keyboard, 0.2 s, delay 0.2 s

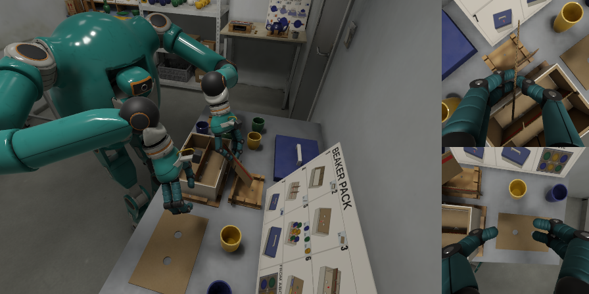R -62 461 325, 36 93 -13, -10 -10 -99, 53, tips 0 -36 133, 12 35 134, -12 35 134. L 54 508 523, 28 90 -32, -81 4 -58, 0, tips 0 8 145, 12 -7 147, -12 -7 146. Base. Camera 645, 2 67 74, 100 -3 0

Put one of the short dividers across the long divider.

R> x1 L> a14 r2 w2 q8 l2
